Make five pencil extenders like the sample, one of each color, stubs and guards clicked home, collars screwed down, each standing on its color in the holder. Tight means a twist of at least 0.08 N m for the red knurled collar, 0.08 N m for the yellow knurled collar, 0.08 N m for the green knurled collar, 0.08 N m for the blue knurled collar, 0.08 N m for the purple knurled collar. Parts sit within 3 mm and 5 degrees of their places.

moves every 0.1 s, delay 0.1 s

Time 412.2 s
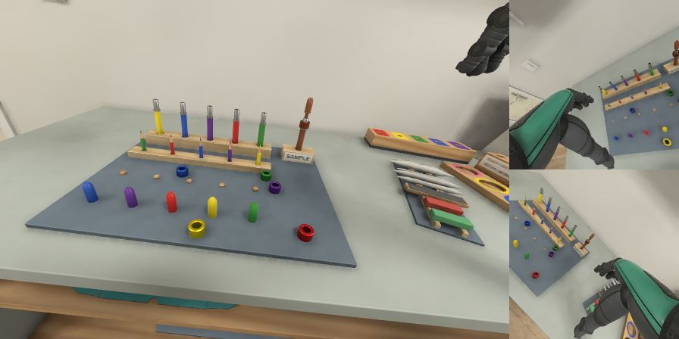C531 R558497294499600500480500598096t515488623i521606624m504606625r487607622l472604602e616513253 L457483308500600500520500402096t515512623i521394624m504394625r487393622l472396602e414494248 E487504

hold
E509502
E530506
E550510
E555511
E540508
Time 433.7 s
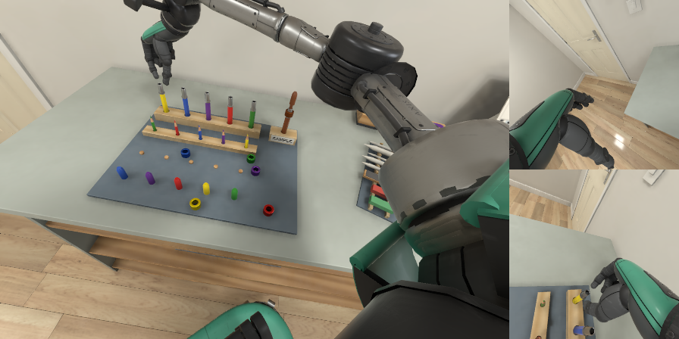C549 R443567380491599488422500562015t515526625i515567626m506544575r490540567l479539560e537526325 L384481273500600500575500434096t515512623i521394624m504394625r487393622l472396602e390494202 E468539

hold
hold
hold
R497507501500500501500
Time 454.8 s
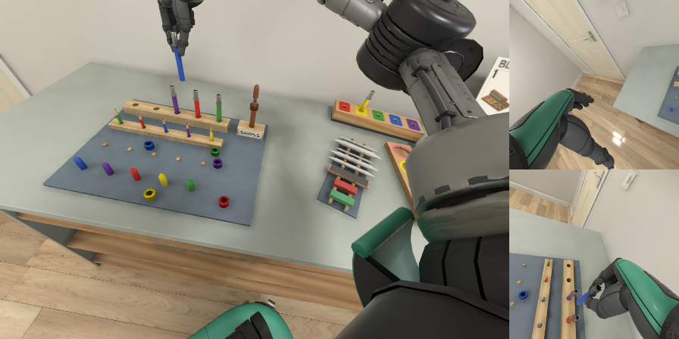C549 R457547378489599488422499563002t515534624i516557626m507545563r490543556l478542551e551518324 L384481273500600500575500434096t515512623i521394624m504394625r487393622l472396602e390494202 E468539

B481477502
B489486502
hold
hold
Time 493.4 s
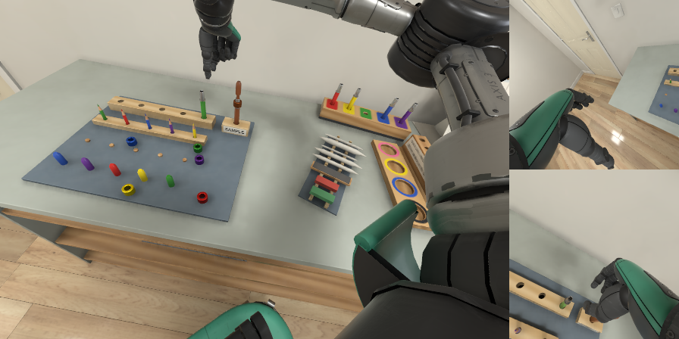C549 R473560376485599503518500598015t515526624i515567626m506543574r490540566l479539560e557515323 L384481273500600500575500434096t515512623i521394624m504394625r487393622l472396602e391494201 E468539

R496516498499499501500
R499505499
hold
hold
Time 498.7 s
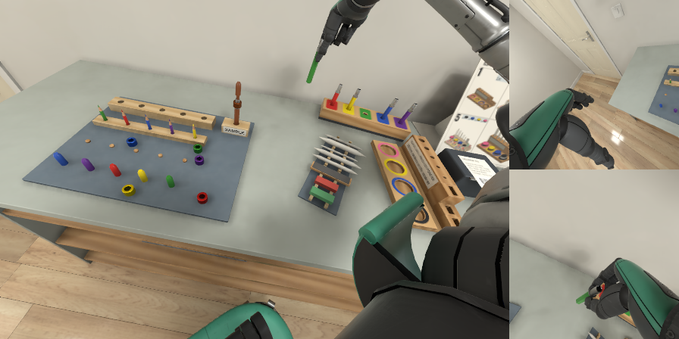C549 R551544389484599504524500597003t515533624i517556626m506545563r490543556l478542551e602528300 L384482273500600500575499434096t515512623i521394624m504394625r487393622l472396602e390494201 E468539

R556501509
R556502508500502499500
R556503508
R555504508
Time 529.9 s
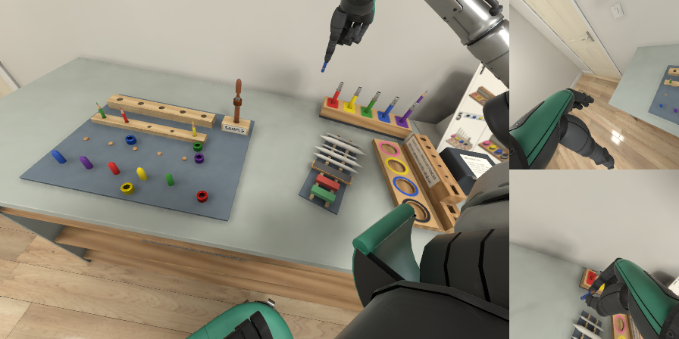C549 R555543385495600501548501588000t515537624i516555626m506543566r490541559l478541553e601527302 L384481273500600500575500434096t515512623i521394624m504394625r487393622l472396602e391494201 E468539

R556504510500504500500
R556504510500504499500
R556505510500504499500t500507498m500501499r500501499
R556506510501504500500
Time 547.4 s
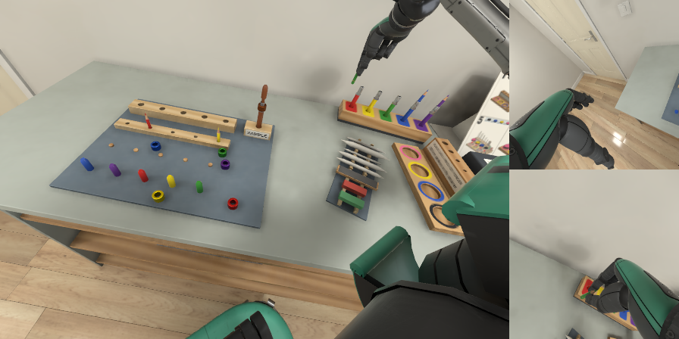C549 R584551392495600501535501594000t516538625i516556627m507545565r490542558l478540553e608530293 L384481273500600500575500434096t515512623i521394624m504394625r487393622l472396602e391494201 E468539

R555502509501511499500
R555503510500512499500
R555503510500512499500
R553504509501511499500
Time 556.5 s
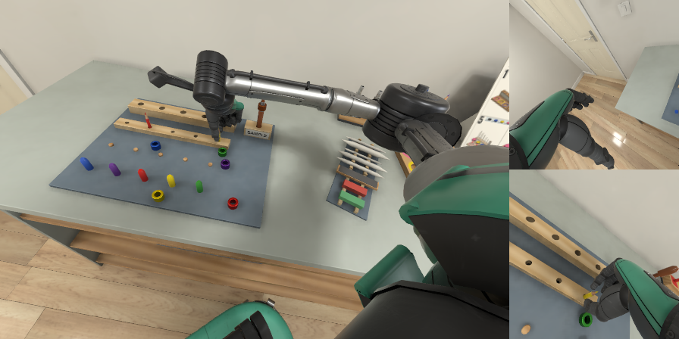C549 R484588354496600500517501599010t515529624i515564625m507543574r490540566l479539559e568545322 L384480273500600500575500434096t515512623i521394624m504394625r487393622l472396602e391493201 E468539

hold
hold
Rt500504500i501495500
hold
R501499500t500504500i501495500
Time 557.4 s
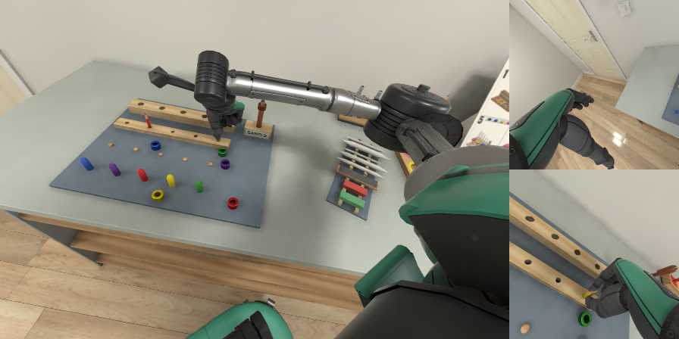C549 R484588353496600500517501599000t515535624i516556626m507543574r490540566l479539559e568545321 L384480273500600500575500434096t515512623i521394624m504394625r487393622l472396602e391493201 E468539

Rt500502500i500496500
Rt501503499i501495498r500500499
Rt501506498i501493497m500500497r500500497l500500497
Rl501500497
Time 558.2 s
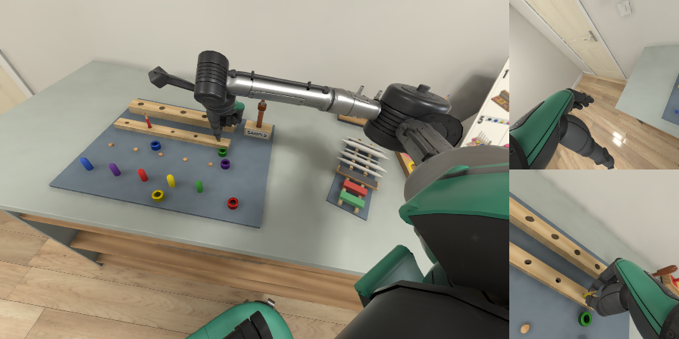C549 R484588353496600500517501599000t515537625i516554626m507544569r490540561l479540555e568545321 L384480273500600500575500434096t515512623i521394624m504394625r487393622l472396602e391493201 E468539

R500500500m500500497r500501498l500501498
hold
R500496500
R500489500m500501499r500501499l500501499
R501471501500501500500
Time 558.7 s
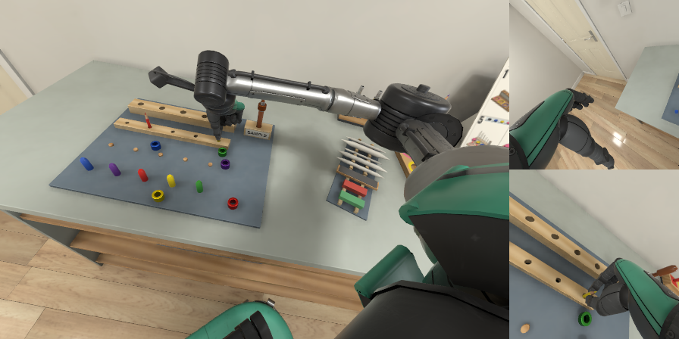C549 R484587353496600500517501599000t515536625i516554626m507544566r490541559l479541554e568544321 L384480273500600500575500434096t515512623i521394624m504394625r487393622l472396602e391493201 E468539

R504454502500502501500
R511447504500503500500e503480501
R518449507500504500500e508479499
R525453510500504500500
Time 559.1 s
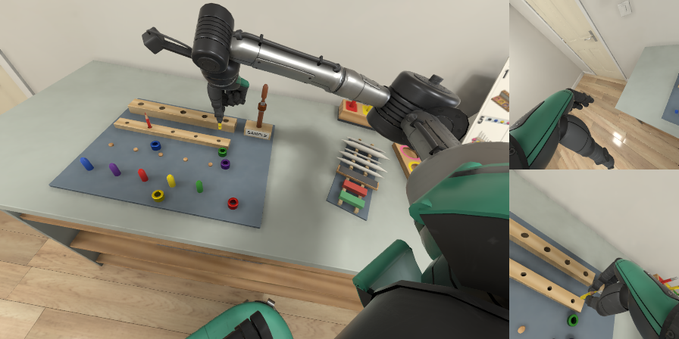C549 R487569355495600500520501598000t515536625i516554626m507545565r490541559l478541553e569537322 L384481273500600500575500434096t515512623i521394624m504394625r487393622l472396602e391493201 E468539

R531457512500504500500
R537462515500504499500
R540466517500504500500
R543471517500504500500
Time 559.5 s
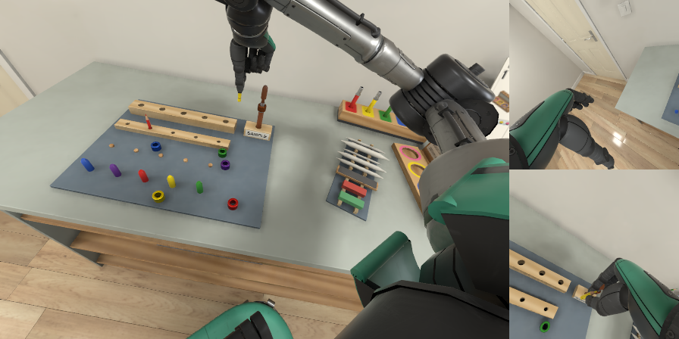C549 R501552360496600501526501597000t515536625i516554626m507545565r490541559l478541553e577532319 L384481273500600500575499434096t515512623i521394624m504394625r487393622l472396602e391494201 E468539

R546474518500504500500
R547478519500504499500
R548481519500504500500
R549484519500504500500
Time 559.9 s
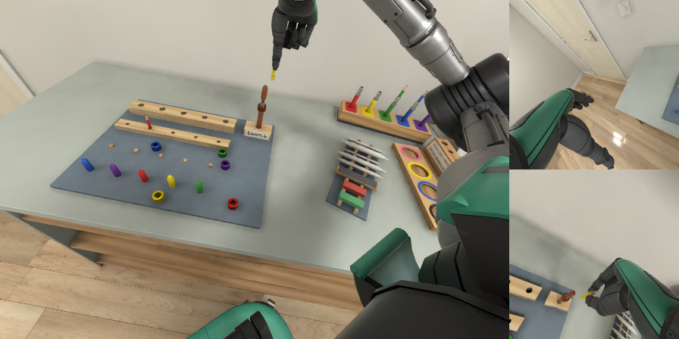C549 R520542368496600501531501595000t515536625i516554626m507545565r490541559l478541553e588530313 L384481273500600500575500434096t515512623i521394624m504394625r487393622l472396602e391494201 E468539

R550486520500504500500
R550489520500504499500
R551492520500504499500
R551494520500505500500
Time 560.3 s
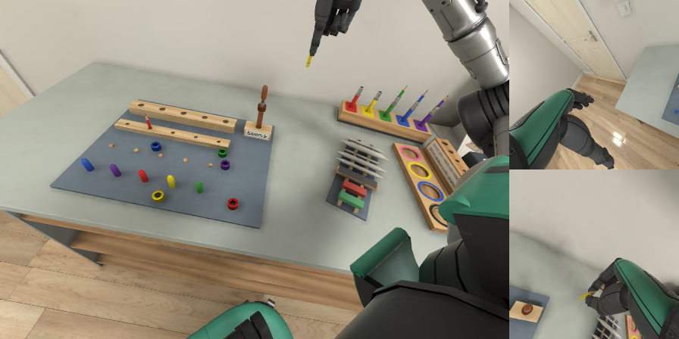C549 R541536376496600501536501593000t515536625i516554626m507545565r490541559l478541553e595530307 L384481273500600500575500434096t515512623i521394624m504394625r487393622l472396602e391494201 E468539

R551495520501504500500
R551498520501504500500
R551500520501504499500
R551502520500504499500
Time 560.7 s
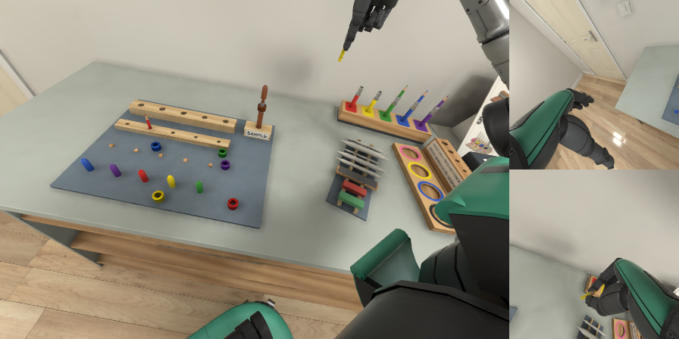C549 R563535385495600501542501591000t515536625i516554626m507545565r490541559l478541553e600530302 L384481273500600500575500434096t515512623i521394624m504394625r487393622l472396602e391494201 E468539

R551504520500504500500
R551507520501504500500
R551509520501504500500
R549513519501504499500
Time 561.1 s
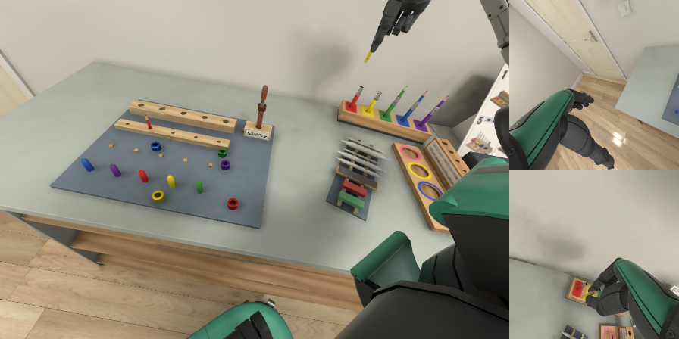C549 R585537394495600501547501588000t515536625i516554626m507545565r490541559l478541553e602530301 L384481273500600500575500434096t515512623i521394624m504394625r487393622l472396602e391494201 E468539

R548518519501505499500
R544524518501504499500
R539530516501504500500
R527531511501504500500
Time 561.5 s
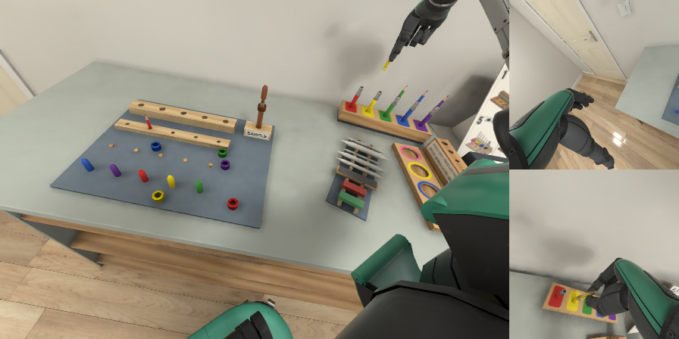C549 R604546401496600502552501585000t515536625i516554626m507545565r490541559l478541553e602530301 L384481273500600500575500434096t515512623i521394624m504394625r487393622l472396602e391494201 E468539

R514527505501504499500
R504516502
R501505500500501500500
hold
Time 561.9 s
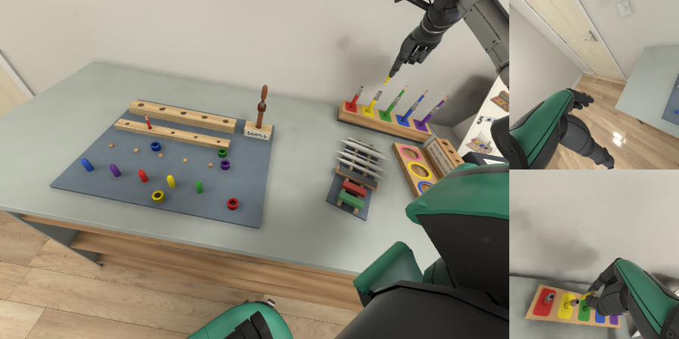C549 R610555404496600502556500583000t515536625i516554626m507545565r490541559l478541553e603531300 L384481273500600500575500434096t515512623i521394624m504394625r487393622l472396602e391494201 E468539

hold
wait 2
R499500501
hold
hold
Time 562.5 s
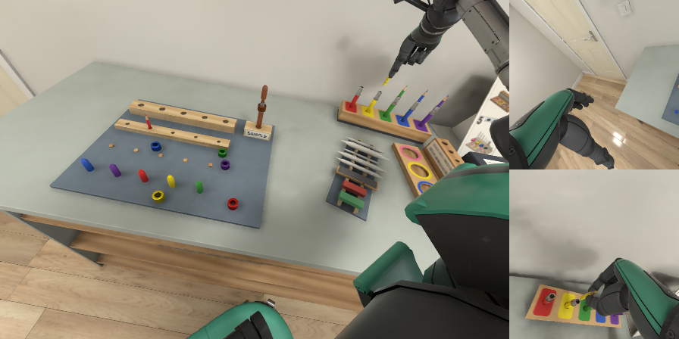C549 R610555404496600502556501583000t515536625i516554626m507545565r490541559l478541553e602531300 L384481273500600500575500434096t515512623i521394624m504394625r487393622l472396602e391494201 E468539

hold
R499506497501500499500
R497513494502500498500
R498512495
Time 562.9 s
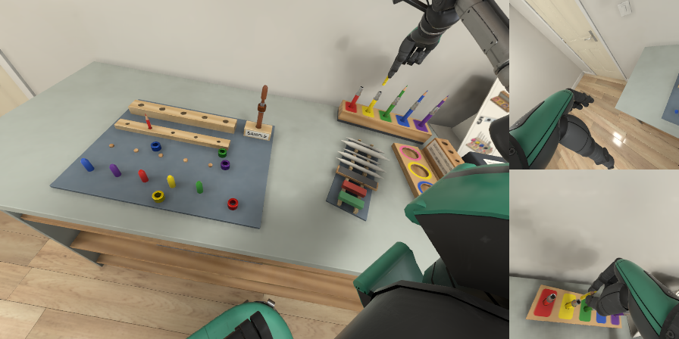C549 R610557403497600503556499583000t515536625i516554626m507545565r490541559l478541553e604531298 L384481273500600500575499434096t515512623i521394624m504394625r487393622l472396602e391494201 E468539

R500506498
R501504500
R501504500
R501504500
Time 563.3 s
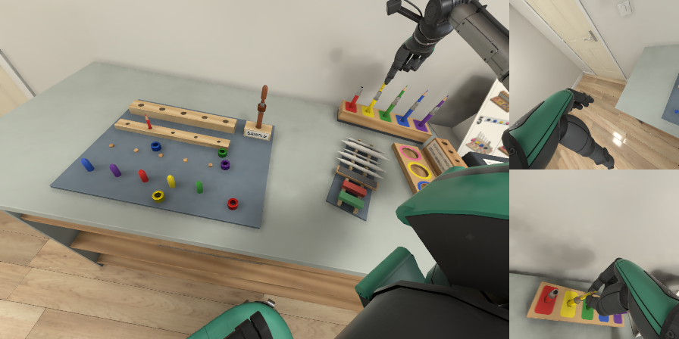C549 R609560402498600504556498583000t515536625i516554626m507545565r490541559l478541553e605531297 L384481273500600500575500434096t515512623i521394624m504394625r487393622l472396602e391494201 E468539

R500504500
hold
hold
hold
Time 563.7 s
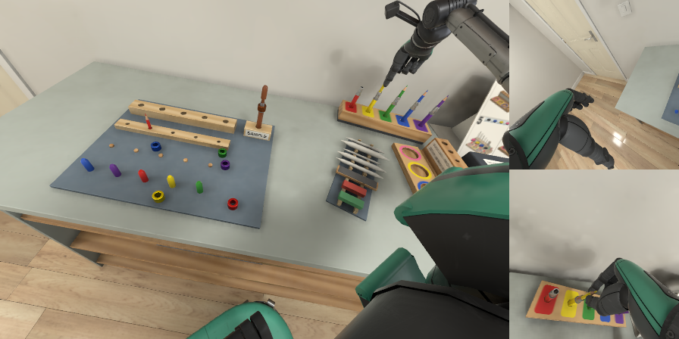C549 R610562403497600504556498583000t515536625i516554626m507545565r490541559l478541553e605531296 L384481273500600500575500434096t515512623i521394624m504394625r487393622l472396602e391494201 E468539

R500505500t502510497i502490497m500500499r500501499
R500511500t502511496i502489496m500500498r500501498l500500499
R500511499
R500507500l500500498
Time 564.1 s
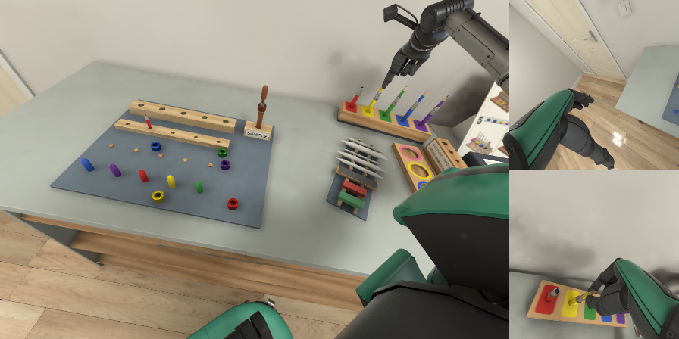C549 R609565403497600504556498583000t515537624i517554626m507545564r490542557l478541552e606531296 L384481273500600500575500434096t515512623i521394624m504394625r487393622l472396602e391494201 E468539

R500505500
R500504500
R500504499
R500503500
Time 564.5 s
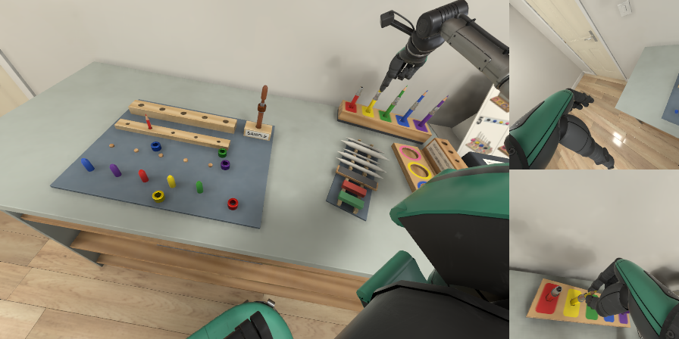C549 R609566403497600504556498583000t515537624i517554626m507545564r490542557l478541551e606531296 L384481273500600500575500434096t515512623i521394624m504394625r487393622l472396602e391494201 E468539

Rt502510497m500501499r499501499
hold
Rt501508498i501491497
R500501500t500503499i500497499m500499500r501500500
R500499500t500499500i500501500m500499501r501499501
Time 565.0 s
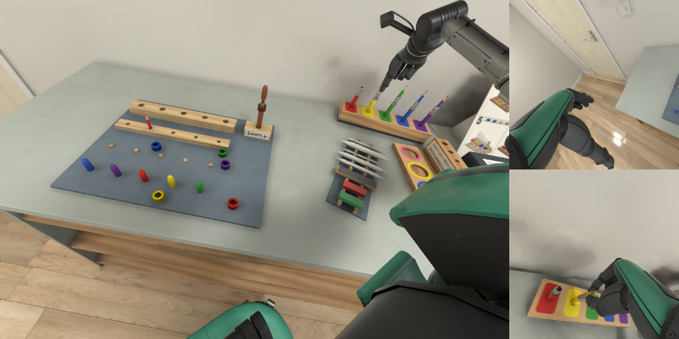C549 R609566403497600504556498583000t515536624i517554626m507545563r490543556l478541551e606531296 L384481273500600500575500434096t515512623i521394624m504394625r487393622l472396602e391494201 E468539

R500497500t500499500i500502500
R500494500t500498500i500502500
R500490500t501498500i500502500
R498485499t500495500i499507500m500500502r500500501l500499501
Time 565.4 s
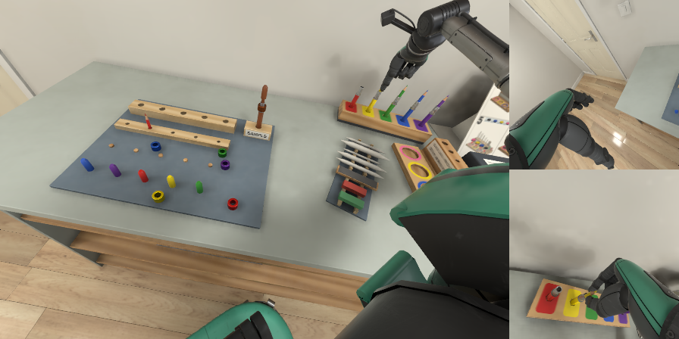C549 R609565402497600504556499583001t515534624i517556626m507545564r491542557l478541551e606531296 L384481273500600500575500434096t515512623i521394624m504394625r487393622l472396602e391494201 E468539

R488477497t500494500i499509500m500498504r500499504l500499503
R474472494500498500500t500496500i499507499m500499507
R459479490500497500500r500497504l501499506
R449489487500497500500m499501504r500498504l501500504
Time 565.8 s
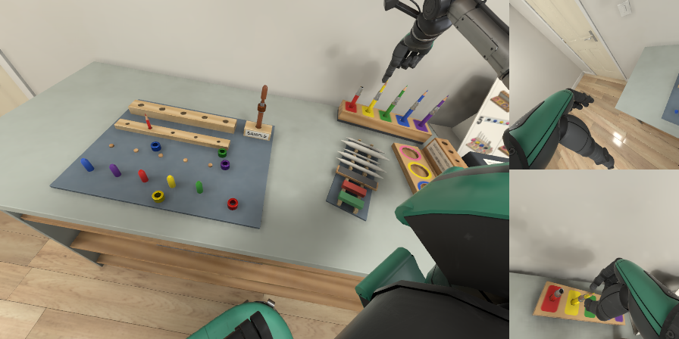C549 R602555401497600504555498584010t515529624i516564626m507543569r491541560l478540553e605531297 L384481273500600500575500434096t515512623i521394624m504394625r487393622l472396602e391494201 E468539

R444495486499496500500m499500502l500500502
R443497486499496500500m500500502l500500502
R443499487499496500500m500500502r499500502
R443499487499496500500m500500502r499501502l501499503
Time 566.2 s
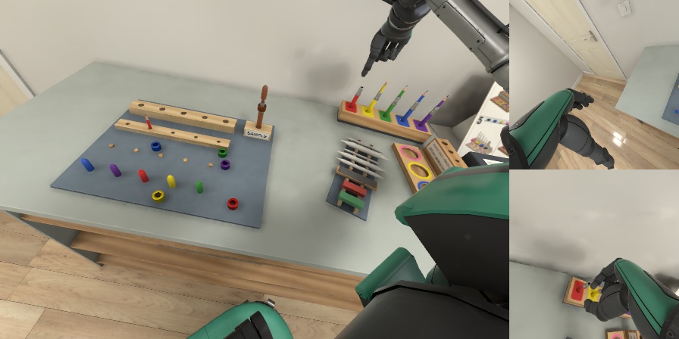C549 R579553395498600504550498586010t515529624i516565625m506543572r491539564l478540557e604531299 L384481273500600500575500434096t515512623i521394624m504394625r487393622l472396602e391494201 E468539

R443499486499496501500l500500501
R443500486500496501500m500500501r500501501l500499501
R443501486500496500500e483503517
R443501486499496500500
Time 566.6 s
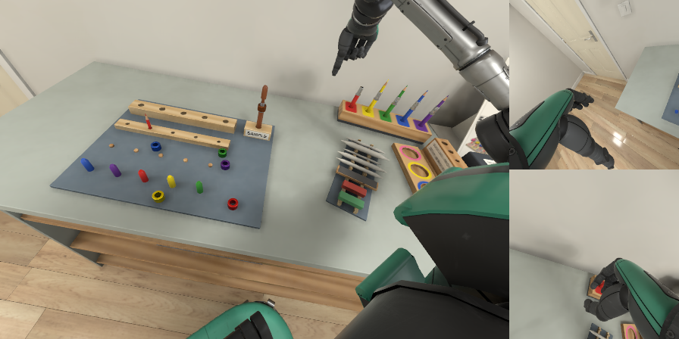C549 R555553389497600504545498589010t515529624i516565625m506543574r490540566l478539559e598534305 L384481273500600500575500434096t515512623i521394624m504394625r487393622l472396602e391494201 E468539

R443499486499496500500
R443501486499496500500
R443502486500496501500
R444502486500497501500
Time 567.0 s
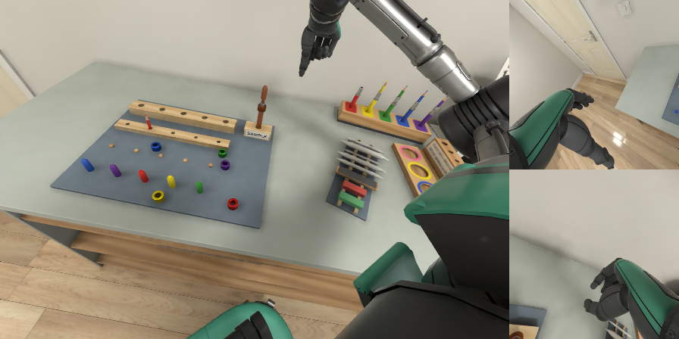C549 R531553383497600502540499592010t515529624i516565625m506543574r490540566l478539560e586536314 L384481273500600500575500434096t515512623i521394624m504394625r487393622l472396602e391494201 E468539

R444503486500497500500e465502519
R443503486500496500500
R443504486499496500500
R444504486499496500500
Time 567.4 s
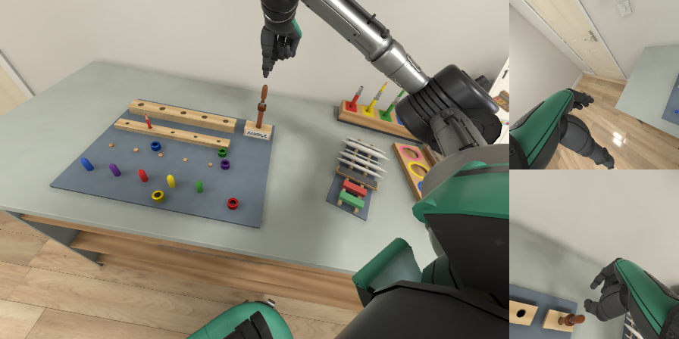C549 R507554377497600502535499594010t515529624i516565625m506543574r490540566l478539560e571537321 L384481273500600500575500434096t515512623i521394624m504394625r487393622l472396602e391494201 E468539

R444505486500496500500
R444506486500496501500e459501507
R444507486500496501500e457499505
R444508486500496500500e456499502
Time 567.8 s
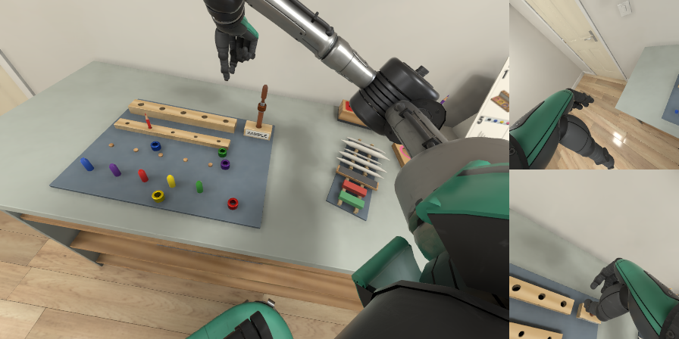C549 R483557372497600501530500595010t515529624i516565625m506543574r490540566l478539560e552538325 L384481273500600500575500434096t515512623i521394624m504394625r487393622l472396602e391494201 E468539

R445510486500496500500
R445511487501496501500
R446514487500496501500
R447517486500496500500
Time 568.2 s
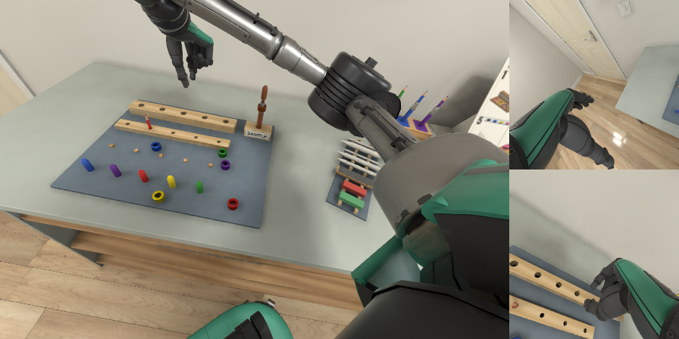C549 R459561366497600501525500597010t515529624i516565625m506543574r490540566l478539560e533539324 L384481273500600500575500434096t515512623i521394624m504394625r487393622l472396602e391494201 E468539

R449522487500496500500e458502488
R454527488501496501500e464503488
R468528492501497501500e477508490
R483526496500497501500
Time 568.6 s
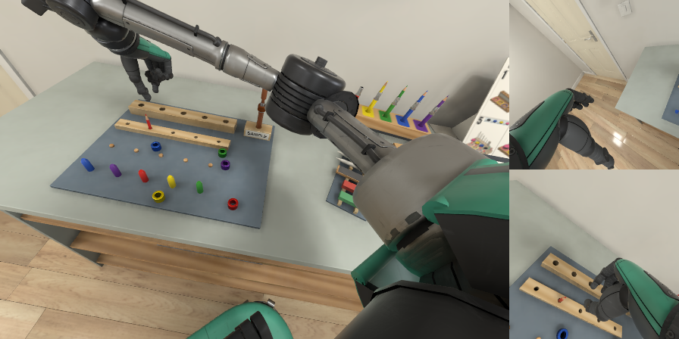C549 R439571361497600500519500598010t515529624i516565625m506543574r490540566l478539560e518540319 L384481273500600500575500434096t515512623i521394624m504394625r487393622l472396602e391494201 E468539

R494516499
hold
hold
hold
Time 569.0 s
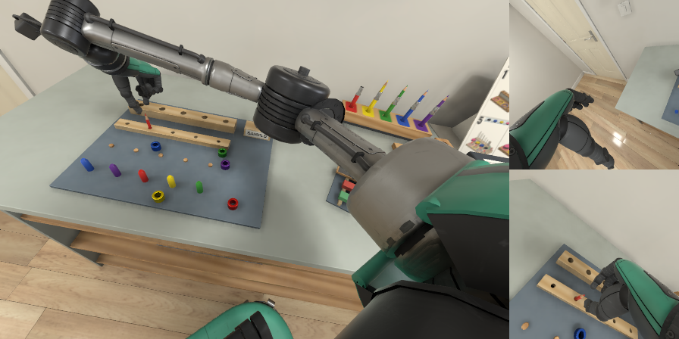C549 R436577360497600500517501598010t515529624i516565625m506543574r490540566l478539560e517542318 L384481273500600500575500434096t515512623i521394624m504394625r487393622l472396602e391494201 E468539

R500500500
hold
R500505501500499500500
R500515502
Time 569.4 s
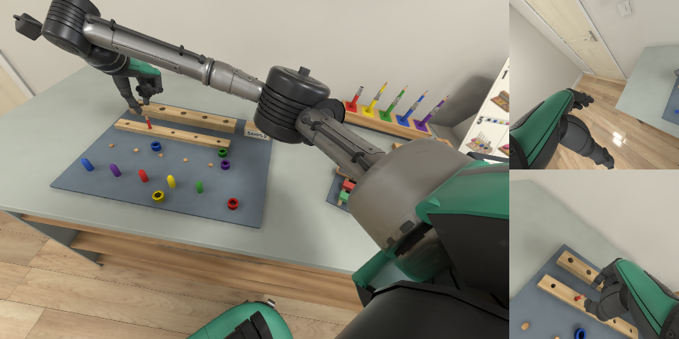C549 R436577360497600500517501599010t515529624i516565625m506543574r490540566l478539560e517543318 L384481273500600500575500434096t515512623i521394624m504394625r487393622l472396602e391494201 E468539

R500522502500500501500
R500524501
R500521500500500501500
R500514499
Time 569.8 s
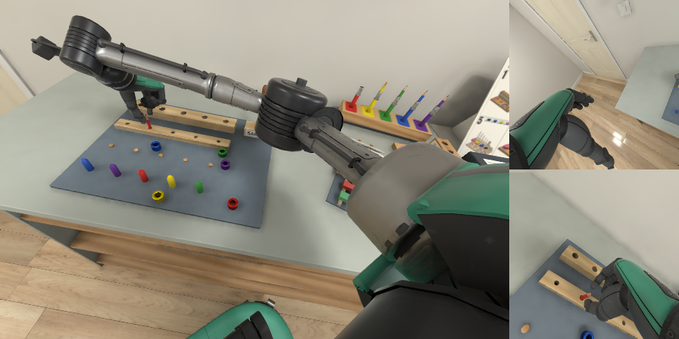C549 R436587361496600500517501599010t515529624i516565625m506543574r490540566l478539560e518547318 L384481273500600500575499434096t515512623i521394624m504394625r487393622l472396602e391494201 E468539

R500506499
R500501500
R500500500
hold
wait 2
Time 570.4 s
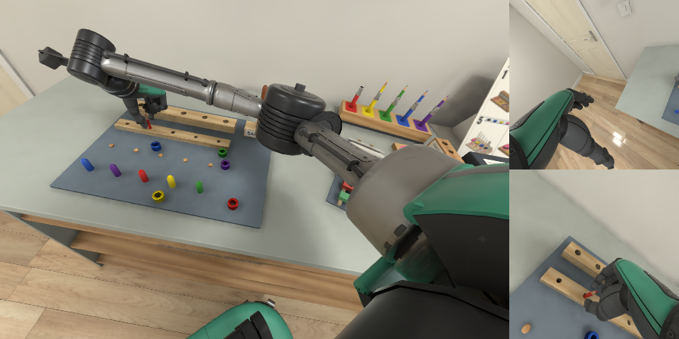C549 R436589361495600500517501599010t515529624i516565625m506543574r490540566l478539560e518548318 L384481273500600500575500434096t515512623i521394624m504394625r487393622l472396602e391494201 E468539

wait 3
R501500499t500505500i500496500
hold
Rt500505500i500496500
Rt500505500i500496500
Rt500504500i500496500
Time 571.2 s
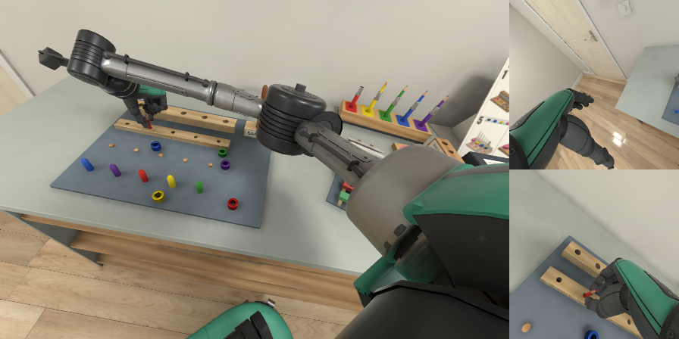C549 R436589361495600500517501599003t515535624i516561625m506543574r490540566l478539560e518548318 L384481273500600500575500434096t515512623i521394624m504394625r487393622l472396602e391494201 E468539

Rt500504500i500496500
Rt500505500i501495500
Ri501495500
Rt500503499i500497499
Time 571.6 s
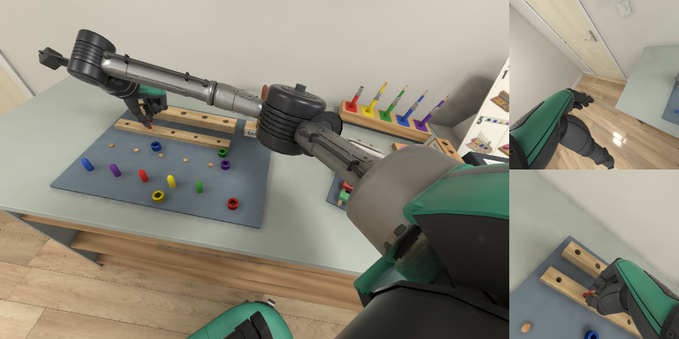C549 R436589361495600500517501599000t515538625i516557626m506543574r490540566l478539560e518548318 L384481273500600500575500434096t515512623i521394624m504394625r487393622l472396602e391494201 E468539

Rt501506497i501494497m500500497r500500497l501501498
hold
Rt501509498i502492498m500500497r500500497l501501497
Ri501492498m500500497r500500497l500500498
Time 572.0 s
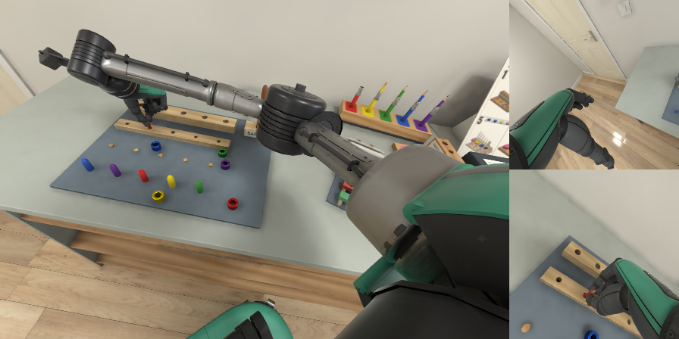C549 R436589361495600500517501599000t515538624i516557625m506543571r490540563l479540557e518548318 L384481273500600500575499434096t515512623i521394624m504394625r487393622l472396602e391494201 E468539

Rm500500497r500500497l500500498
Rm500500497r500500497l500500498
R500497500
R500494500m500500497r500501498l500501498
